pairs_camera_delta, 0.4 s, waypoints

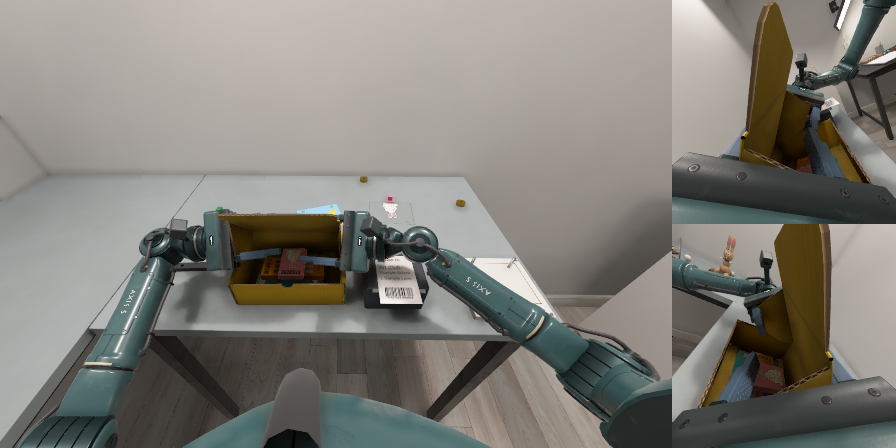R -54 30 511, -97 -4 25, 8 -99 13, 68. L -123 19 497, 99 -13 2, 13 98 -12, 57. Base. Head -7 41. Camera 489, 0 -75 -66

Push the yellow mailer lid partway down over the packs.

R: position x=+15 y=+7 z=+3 rotation rx=+1.7 ry=+2.2 rz=-3.2 grip=-10 | L: position x=+0 y=+6 z=+2 rotation rx=+1.3 ry=+0.4 rz=+0.1 grip=+21 | base forward=+1 left=+0 turn_left=+0.0 | head pan=+0.1 tilt=+0.0
